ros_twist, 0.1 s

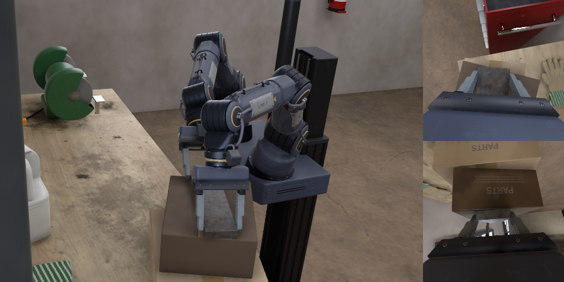R 452 437 219, 22 79 -57, -96 27 0, 70. L 512 649 220, 11 39 -92, 96 -27 0, 70. Camera 975 1469 851, -42 -80 -43, -90 42 9

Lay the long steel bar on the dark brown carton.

right_twist: {linear: {x: -0.001, y: -0.003, z: 0.002}, angular: {x: 0.00, y: 0.00, z: 0.00}}
right_gripper: {position: 0.102}
left_twist: {linear: {x: -0.001, y: -0.003, z: 0.002}, angular: {x: 0.00, y: 0.00, z: 0.00}}
left_gripper: {position: 0.102}
